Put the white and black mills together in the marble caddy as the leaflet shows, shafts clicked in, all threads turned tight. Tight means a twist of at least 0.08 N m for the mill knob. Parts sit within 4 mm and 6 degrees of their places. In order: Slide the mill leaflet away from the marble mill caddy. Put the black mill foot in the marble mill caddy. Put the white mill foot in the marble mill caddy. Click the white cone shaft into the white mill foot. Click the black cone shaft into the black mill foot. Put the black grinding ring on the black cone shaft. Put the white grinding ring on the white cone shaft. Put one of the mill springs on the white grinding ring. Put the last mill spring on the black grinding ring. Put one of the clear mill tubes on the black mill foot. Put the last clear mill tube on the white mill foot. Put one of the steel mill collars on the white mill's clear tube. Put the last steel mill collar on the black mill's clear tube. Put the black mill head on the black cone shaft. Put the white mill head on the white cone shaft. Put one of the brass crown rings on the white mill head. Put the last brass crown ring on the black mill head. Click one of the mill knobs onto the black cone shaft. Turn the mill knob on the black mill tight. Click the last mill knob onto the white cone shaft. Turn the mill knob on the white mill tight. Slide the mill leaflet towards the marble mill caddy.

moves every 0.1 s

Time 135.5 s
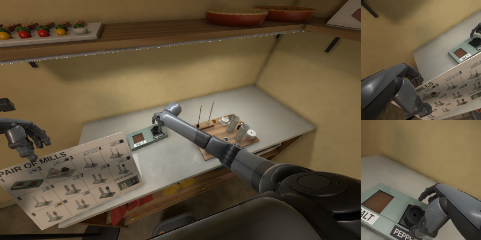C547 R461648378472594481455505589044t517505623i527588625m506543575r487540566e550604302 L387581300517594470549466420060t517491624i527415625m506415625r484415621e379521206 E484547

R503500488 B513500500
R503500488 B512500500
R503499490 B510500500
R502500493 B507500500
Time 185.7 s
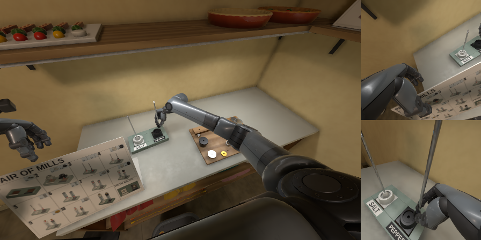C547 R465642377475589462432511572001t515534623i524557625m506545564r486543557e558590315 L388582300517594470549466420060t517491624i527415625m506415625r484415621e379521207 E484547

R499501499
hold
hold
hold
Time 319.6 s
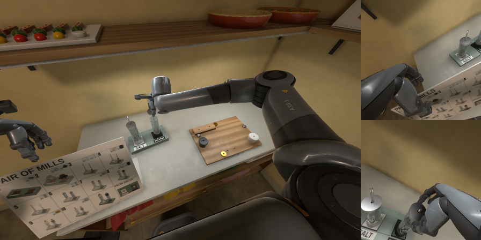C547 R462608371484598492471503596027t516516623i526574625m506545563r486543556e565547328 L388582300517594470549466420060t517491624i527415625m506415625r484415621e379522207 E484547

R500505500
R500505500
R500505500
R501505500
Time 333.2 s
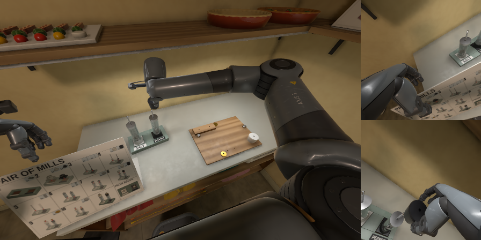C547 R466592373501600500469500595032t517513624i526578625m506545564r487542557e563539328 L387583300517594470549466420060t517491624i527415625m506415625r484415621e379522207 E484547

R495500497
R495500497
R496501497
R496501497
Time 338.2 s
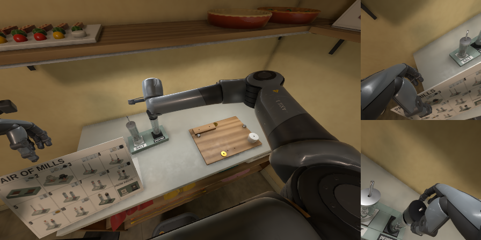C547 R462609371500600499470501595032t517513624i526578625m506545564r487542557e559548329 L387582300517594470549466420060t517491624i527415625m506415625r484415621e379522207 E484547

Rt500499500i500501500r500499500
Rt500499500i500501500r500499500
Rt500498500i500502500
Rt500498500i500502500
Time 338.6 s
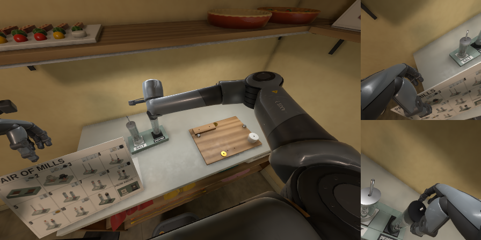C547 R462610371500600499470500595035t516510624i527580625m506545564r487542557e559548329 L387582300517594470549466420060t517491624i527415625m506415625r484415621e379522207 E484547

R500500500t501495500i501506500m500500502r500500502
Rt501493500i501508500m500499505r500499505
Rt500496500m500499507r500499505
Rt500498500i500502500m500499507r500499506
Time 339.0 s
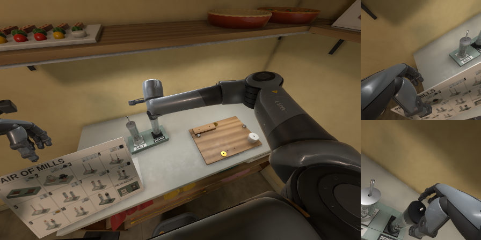C547 R462610371500600499470500595045t517505624i527588625m506544569r487541561e559548329 L387582300517594470549466420060t517491624i527415625m506415625r484415621e379522207 E484547

Rm500500505r500499505
Rm500500503
Rm500501502r500500502
hold
Rm500500501
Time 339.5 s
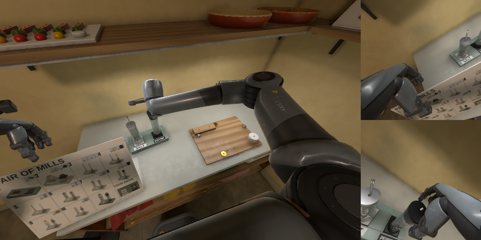C547 R462610371500600499470500595045t517504624i527588625m506544575r487540566e559548329 L387582300517594470549466420060t517491624i527415625m506415625r484415621e379522207 E484547

R501499500
R504494502
R509489504
R517488504e515490497
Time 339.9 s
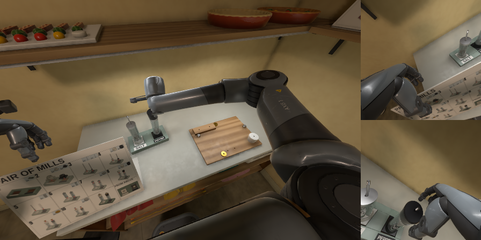C547 R465607372500600499470500595045t517504624i527588625m506544575r487540566e561547329 L388582300517594470549466420060t517491624i527415625m506415625r484415621e379522207 E484547

R525491504e522490496
R535501502501503499500e528495493 Le500500500
R544511500501505499500t500499500i500502500
R549517498500506500500
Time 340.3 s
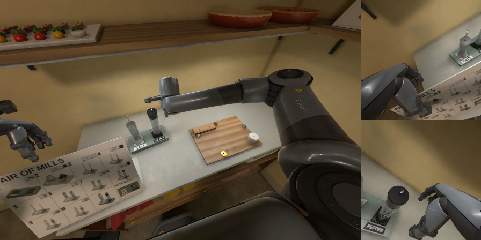C547 R481608373500600501475499597046t517504624i527589625m506544575r487540566e573545326 L388582300517594470549466420060t517491624i527415625m506415625r484415621e379522207 E484547

R550516498500507500500
R550518498499507499500e535500484
R550518499500507499500e531497482
R550518498500507500500
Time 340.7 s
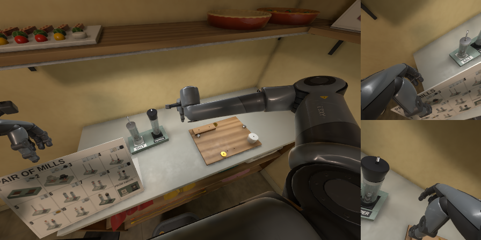C547 R503617372501600501486500599047t517503624i527590625m506544575r487540566e588545318 L387583300517594470549465420060t517491624i527415625m506415625r484415621e379521207 E484547

R550518498500508500500
R551516499500509500500
R552516499499509500500
R552516499499510500500
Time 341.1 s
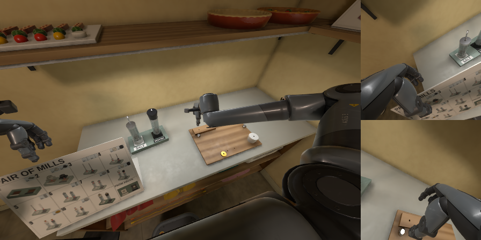C547 R523623372500600500497500600047t517503624i527590625m506544575r487540566e601545308 L387583300517594470549466420060t517491624i527415625m506415625r484415621e379522207 E484547

R551515499500510499500
R550515498500511499500e516492480
R551514498500512500500e514492480
R551513498500513500500e513494480
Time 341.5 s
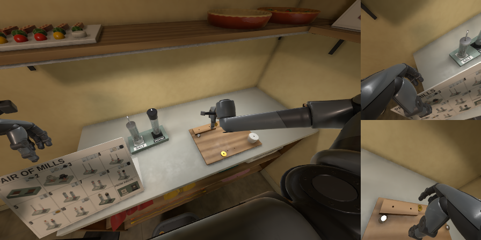C547 R546629371501600500514500599047t517503624i527590625m506544575r487540566e609542298 L387583300517594470549466420060t517491624i527415625m506415625r484415621e379522207 E484547

R551513496500514500500e511493482
R552513495500514500500
R552512495500514500500
R552512494500514500500
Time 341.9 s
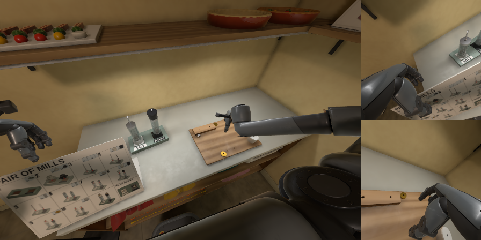C547 R571636369500600500538500593047t517503624i527590625m506544575r487540566e613539290 L387583300517594470550466420060t517491624i527415625m506415625r484415621e379522207 E484547

R551510494500513500500
R552509493500513499500
R552509492500512499500
R553508492501512500500
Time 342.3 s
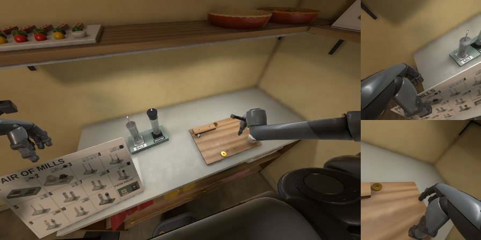C547 R594640366501600500555500584047t517503624i527590625m506544575r487540566e616536284 L387583300517594470549466420060t517491624i527415625m506415625r484415621e379522207 E484547

R552507492501512500500
R546506492500510500500
R540506493500508500500
R528506495500505500500
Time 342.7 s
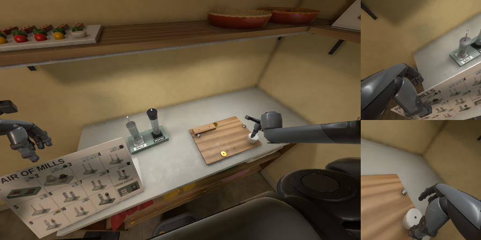C547 R612643363500600500565500576047t517503624i527590625m506544575r487540566e617534280 L387583300517594470549466420060t517491624i527415625m506415625r484415621e379522207 E484547

R517506498500503500500
R508504499
hold
hold
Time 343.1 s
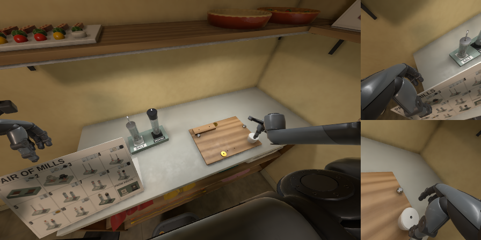C547 R616644362500600500567500574047t517503624i527590625m506544575r487540566e617534280 L387583300517594470550466420060t517491624i527415625m506415625r484415621e379522207 E484547

R499506499t500501500i500499500
R499513498
R499517498t500505500i500495500m500500498r500500499
R500518498t500501500i500498500m500501500r500500501
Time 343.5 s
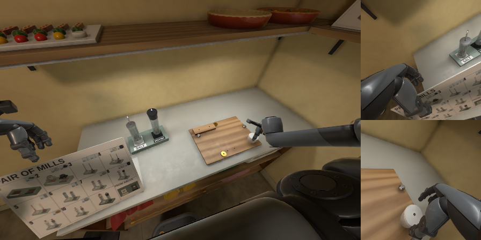C547 R616650361500600500567500574043t517506624i527587625m506544574r487540566e617537282 L387583300517594470549466420060t517491624i527415625m506415625r484415621e379522207 E484547

R500516499t500503500i500498500m500500499r500500499
R500512499t500501500m500500501r500500501
R499507500t500503500i500497500
R500503500i500497500
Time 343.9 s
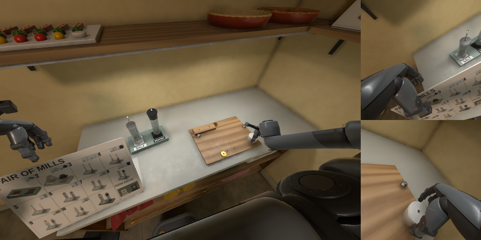C547 R616655361500600500567500574040t517508624i527585625m506544575r487540567e616540284 L387583300517594470550466420060t517491624i527415625m506415625r484415621e379522207 E484547

Rt500503500i500497500
Ri500496500
Rt500502500
Rt500503500i500496500
Ri500495500
Rt500503500i500495500
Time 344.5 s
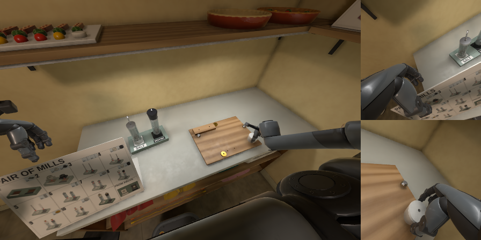C547 R616655361500600500567500574034t517511624i526579625m506544575r487540567e616540284 L387583300517594470550466420060t517491624i527415625m506415625r484415621e379522207 E484547

Rt500501500i500497499r500500499
Rt500505500i499494499m500500498r500500498
Rt500510499i499491498m500500497r500500497
Rt501511499m500500497r500500497
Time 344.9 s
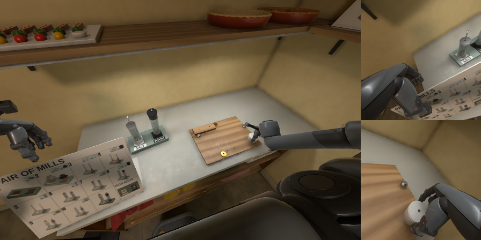C547 R616655361500600500567500574033t516511624i526577625m506544573r487540565e616540284 L387583300517594470549466420060t517491624i527415625m506415625r484415621e379522207 E484547

Rt501512499i499489499m500500497r500500497
Rt502511499m500500497r500500497
Rm500500497r500500497
R499498500i499489498m500500497r500500497
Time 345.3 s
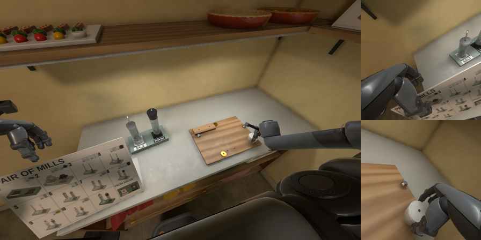C547 R616655361500600500567500574032t516512623i526577625m506544569r487540561e616540284 L387583300517594470549466420060t517491624i527415625m506415625r484415621e379522207 E484547

R497492501
R494486502500499500500m500500497r500501497
R483484505500496499500
R470484508500493499500m500500497
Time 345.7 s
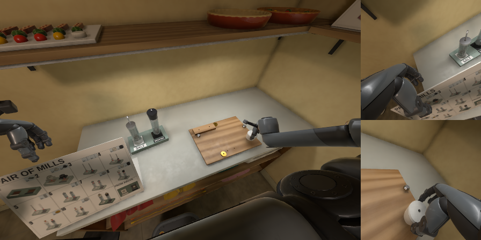C547 R610649363501600500564499577032t516512623i526577625m506544566r487541558e616538283 L387583300517594470550466420060t517491624i527415625m506415625r484415621e379522207 E484547

R459484511500491500500m500501498r500501499
R454484512499489500500e496498508
R452483511499489500500
R451482511500490500500
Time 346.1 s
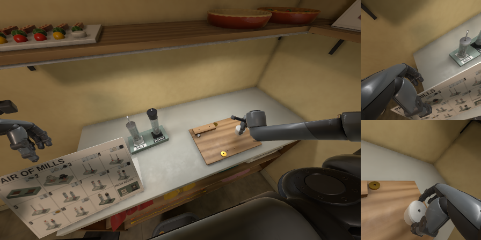C547 R590642367501600500551500586033t516512623i526577625m506545564r487542557e615537285 L387583300517594470549466420060t517491624i527415625m506415625r484415621e379522207 E484547

R451482510500491500500
R451480509500491500500
R451479507500492500500
R452479506500493500500
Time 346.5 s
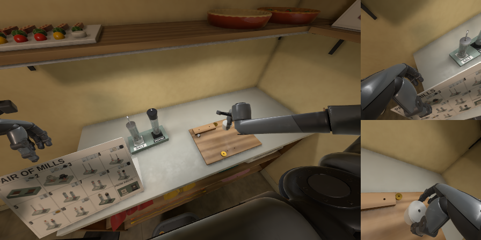C547 R569633371501600500540500592033t516512623i526577625m506545564r487542557e613539291 L387582300517594470550466420060t517491624i527415625m506415625r484415621e379522207 E484547

R452478505500493500500
R451477504500493500500e490501517
R451478501500494501500e487500519
R452477500500494501500
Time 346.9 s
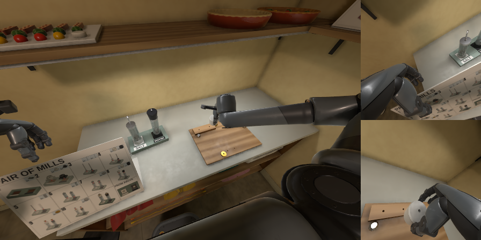C547 R547623372501600500530500595033t516512623i526577625m506545564r487542557e609540298 L387582300517594470550466420060t517491624i527415625m506415625r484415621e379522207 E484547

R452477499500494500500
R452477498500495500500
R452478496500495500500
R452478494500495500500e478500522
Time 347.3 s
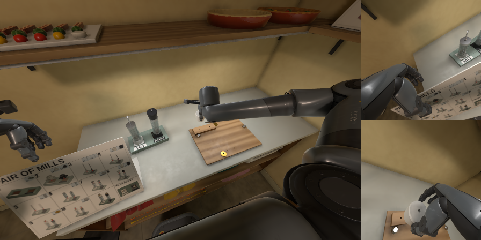C547 R529615372501600500523499597033t516512623i526577625m506545564r487542557e601541307 L387582300517594470550466420060t517491624i527415625m506415625r484415621e379522207 E484547

R452478493500496501500e475498522
R451478492500495501500
R452479491500495500500t503511499r500501499
R452479491500495500500
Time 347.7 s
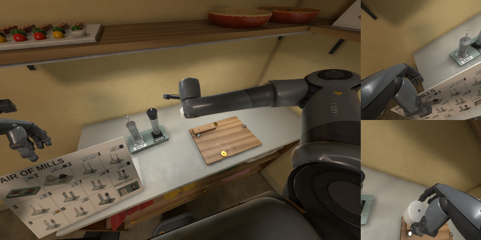C547 R508605368501600501516499599033t516512623i526577625m506545564r486542557e590541317 L388582300517594470550466420060t517491624i527415625m506415625r484415621e379522207 E484547

R452480491500495500500e468496519
R451481491500495500500
R451482491500494501500
R450482491500494501500
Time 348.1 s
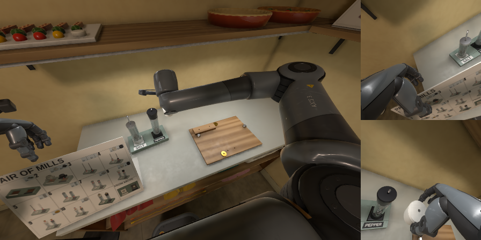C547 R484595364500600500507499600033t517512623i526577625m506545564r486543556e574540325 L388582300517594470550466420060t517491624i527415625m506415625r484415621e379521207 E484547

R451483492500493500500e460494511
R450485493500493500500
R449486495500492501500
R450489496500492501500
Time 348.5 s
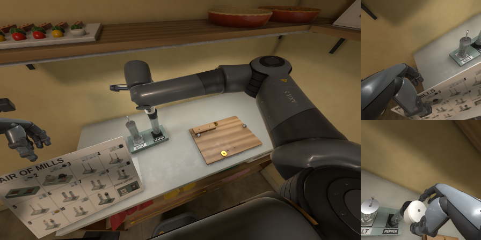C547 R461589361500600500496500600033t517512623i526577625m506545564r486543556e556538329 L388581300517594470550466420060t517491624i527415625m506415625r484415621e379521207 E484547

R454494498500492501500e463499502
R461499499500493501500e468500500
R473505499501495501500e476503499
R484508498e486505499
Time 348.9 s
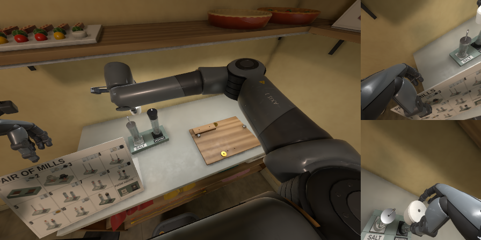C547 R446591361500600500487500599033t517512623i526577625m506545564r486543556e542539329 L388583300517594470549465420060t517491624i527415625m506415625r484415621e379521207 E484547

R493504499e492500499
R499501500500500500500e499501500
Re500500500
hold
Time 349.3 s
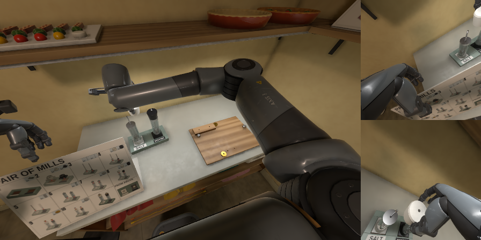C547 R445591361500600500487500599033t517512623i526577625m506545564r486543556e539539329 L387582300517594470550466420060t517491624i527415625m506415625r484415621e379521207 E484547

hold
hold
hold
R499500499
R496500499
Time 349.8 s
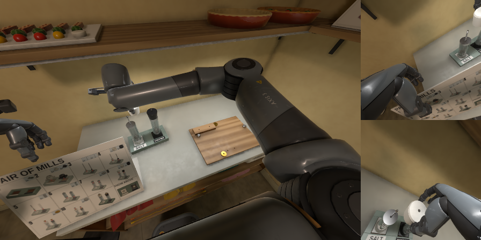C547 R444591361500600500487500599033t517512623i526577625m506545564r486543556e539539329 L387582300517594470549466420060t517491624i527415625m506415625r484415621e379522207 E484547

R494501499
R494501498
R495500498
R495500499t500511499
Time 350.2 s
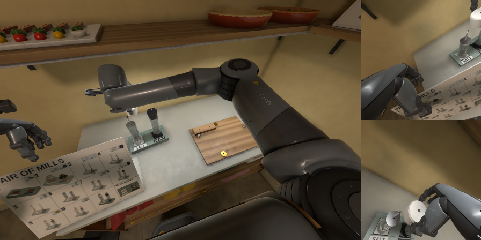C547 R442591360500600500487500599033t517512623i526577625m506545564r486543556e537539328 L388582300517594470549466420060t517491624i527415625m506415625r484415621e379522207 E484547

R495500498
R495500498
R495500499
R495501499
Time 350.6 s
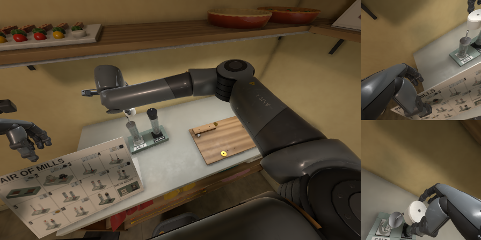C547 R439592360500600500487500599033t516512623i526577625m506545564r486543556e535540328 L387582300517594470549466420060t517491624i527415625m506415625r484415621e379522207 E484547

R495501498
R495500498t503511499
R495500499
R495500499
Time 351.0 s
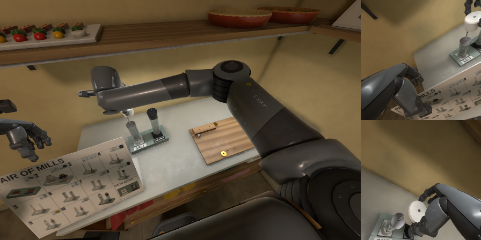C547 R437592359500600500487500599033t517512623i526577625m506545564r486543556e532540328 L387582300517594470549466420060t517491624i527415625m506415625r484415621e379522207 E484547

R495501498
R494501498
R495500499
R496500499
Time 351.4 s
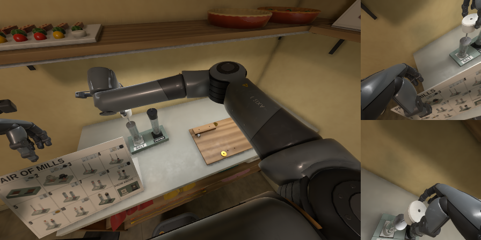C547 R435593358500600500487500599033t517512623i526577625m506545564r486543556e530541327 L388582300517594470549466420060t517491624i527415625m506415625r484415621e379522207 E484547

R498501499
R500502500
R501503500
R500503500
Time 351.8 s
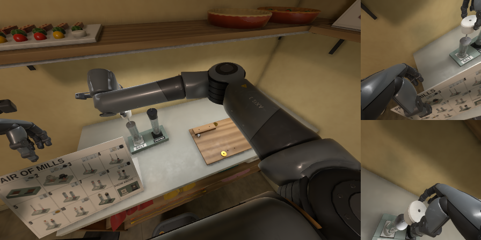C547 R434594358500600500487500599033t517512623i526577625m506545564r486543556e529541327 L387582300517594470549466420060t517491624i527415625m506415625r484415621e379522207 E484547

R500503500
R500503500
R500503500
R501503500
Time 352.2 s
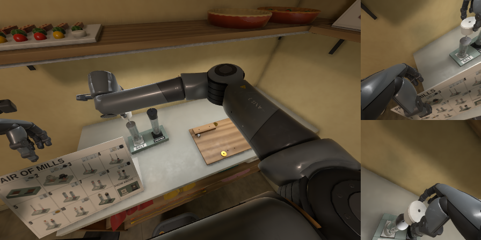C547 R434595358500600500487500599033t517512623i526577625m506545564r486543556e529542327 L388582300517594470549466420060t517491624i527415625m506415625r484415621e379522207 E484547

R501503500
R500502500
R500501499
hold
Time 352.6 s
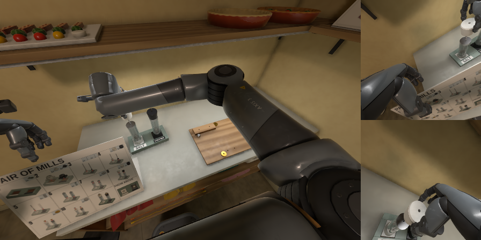C547 R434596358500600500487500599033t517512623i526577625m506545564r486543556e529542327 L387582300517594470549466420060t517491624i527415625m506415625r484415621e379522207 E484547

hold
R500507500
R500515500
R500523500e499507501
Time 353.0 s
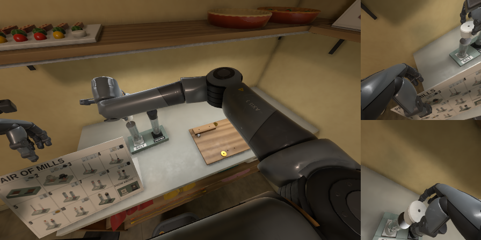C547 R434600358500600500487500599033t517512623i526577625m506545564r486543556e529544327 L387582300517594470549466420060t517491624i527415625m506415625r484415621e379522207 E484547

R500526501
R500522500
R500515499t501508500i499492499
R501508500t501503500i500497500
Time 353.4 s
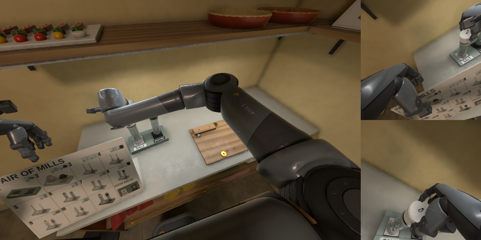C547 R434610358500600500487500599033t517511623i526577625m506545564r486543556e528548327 L388582300517594470549466420060t517491624i527415625m506415625r484415621e379522207 E484547

Rt500499500i500501500
R500499500t500499500i500501500
Rt500498500i500502500
Rt500498500i500502500
Rt500495500i501507500m500500502r500499502
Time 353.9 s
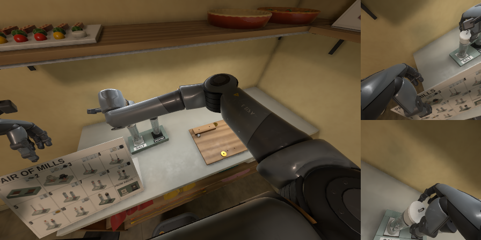C547 R434610358500600500487500599038t517508623i527580625m506545564r486543556e528549327 L388582300517594470549466420060t517491624i527415625m506415625r484415621e379522207 E484547

Rt500494500i501508500m500499505r500499505
Rt500497500m500498507r500499505
Rm500499507r500499505
Ri500501500m500500505r500499505
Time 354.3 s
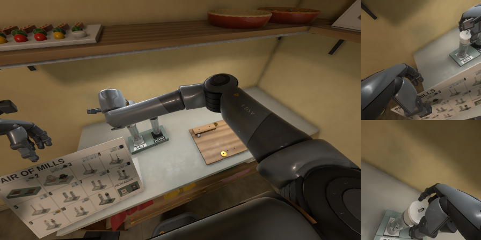C547 R434610358500600500487500599045t517504623i527587625m506543572r487541562e528549327 L387582300517594470549466420060t517491624i527415625m506415625r484415621e379522207 E484547

Rm500501503r500499505
Rm500500502
hold
Rm500500501
R501499500
R504494501
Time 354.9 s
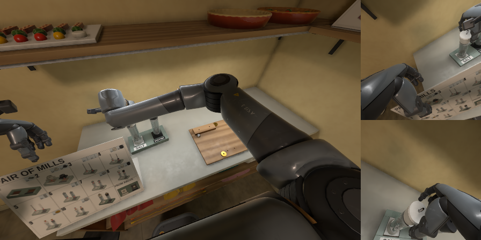C547 R434610358500600500487500599045t517504623i527588625m506544575r487541566e528549327 L388582300517594470549466420060t517491624i527415625m506415625r484415621e379522207 E484547

R509488502
R513483504
R516480504
R514481503
